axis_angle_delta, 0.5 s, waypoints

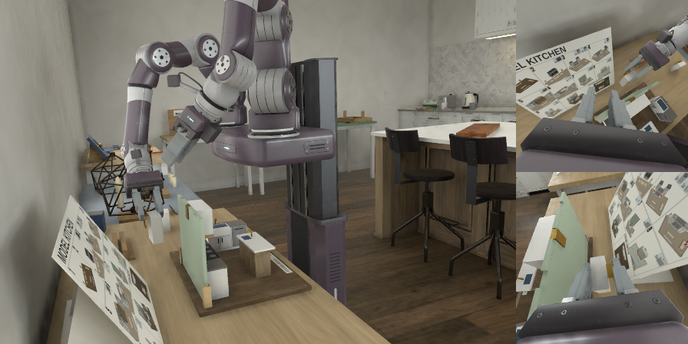R 367 78 992, -4 76 -65, 100 7 2, 38. L 327 268 1158, 52 -43 -74, -64 -77 0, 27. Base. Camera 468 1127 1276, -35 -92 -19, -93 37 -5

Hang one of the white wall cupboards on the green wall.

right position: -5.9 8.6 11.4; rotation: 1.00 0.03 -0.08 7.1; gripper: 2.8
left position: 0.0 0.0 0.0; rotation: 0.92 -0.25 0.29 0.1
base: 0.0 0.0 0.0
